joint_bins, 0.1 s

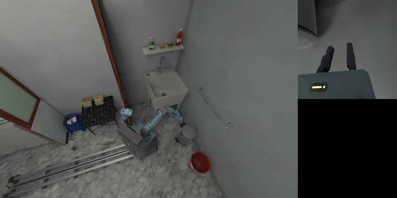R joints 14 45 -13 99 23 0 -8, 651 -278 412, 51 -36 -78, 58 82 0, 35. Torso joints 21. Base. Camera -365 -382 2057, 48 36 -80, 60 -80 0

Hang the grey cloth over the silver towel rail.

127 138 127 120 128 132 129 124 128 128 128 128
